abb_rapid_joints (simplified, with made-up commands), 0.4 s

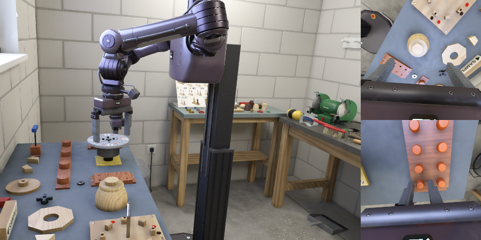R joints 62 49 -105 102 -58 -24 -42, 364 -205 38, 0 0 -100, 0 -100 0, 28. L joints 120 68 -133 105 -73 6 66, 439 380 252, 0 0 -100, 84 54 0, 110. Torso joints 915. Base. Camera 538 1333 552, -31 -92 -25, -95 30 7
T_ROB_R: MoveAbsJ [62.5,48.5,-104.5,101.7,-57.8,-24.3,-41.8], v10, fine, tool0;
T_ROB_R: g_MoveTo 28.0;
T_ROB_L: MoveAbsJ [120.5,68.0,-133.3,104.9,-73.0,6.5,66.5], v10, fine, tool0;
T_ROB_L: g_MoveTo 110.0;
Set_torso [915.0];
Set_base [0.0,0.0,0.0];

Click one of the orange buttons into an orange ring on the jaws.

T_ROB_R: MoveAbsJ [62.0,48.1,-104.7,101.0,-57.2,-24.4,-42.2], v20, fine, tool0;
T_ROB_R: g_MoveTo 0.0;
